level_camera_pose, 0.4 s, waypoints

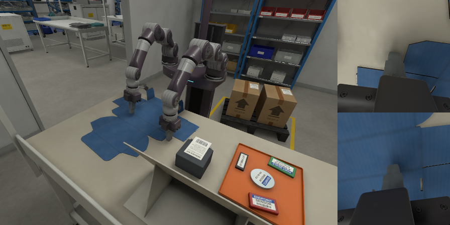R -191 558 825, -9 99 -10, -79 -1 62, 0. L 28 580 630, 2 100 -1, -79 2 62, 0. Base. Camera 592, 2 56 83, 100 -4 0
R452640456491599490421499562000 L507645407502600499421502562000 B500500500

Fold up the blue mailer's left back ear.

R451646452491599489421500562000 L507646407502600499421502562000
